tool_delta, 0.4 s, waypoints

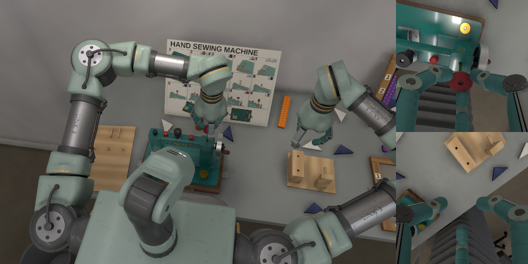R 312 761 499, 0 100 0, 18 0 -98, 46, tips 0 -31 147, 27 15 147, -27 16 146. L 41 789 551, -1 100 0, 84 0 55, 27, tips 0 20 146, 19 -11 146, -19 -11 145. Base. Camera 1047, 1 83 56, 100 -1 0

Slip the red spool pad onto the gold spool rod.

R500500500500500500501t500500500i499500501m500500500 L500500509500500500485t500490496i484508492m513508494 B500500500
